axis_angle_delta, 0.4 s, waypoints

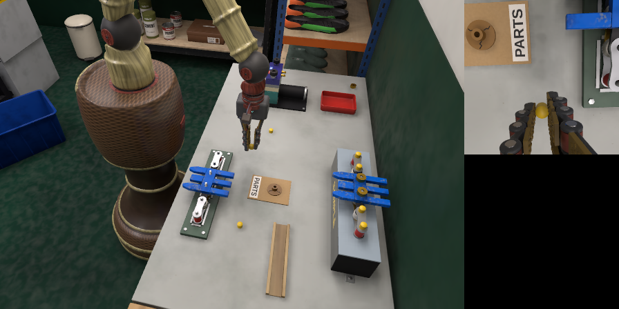R 506 -213 901, 2 0 -100, -100 7 -2, 14. Base. Camera 562 -970 1623, -11 69 -72, 99 16 0

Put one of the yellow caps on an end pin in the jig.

position: -9.3 0.0 0.5; rotation: 0.09 0.99 0.08 0.7; gripper: 0.0
base: 0.0 0.0 0.0
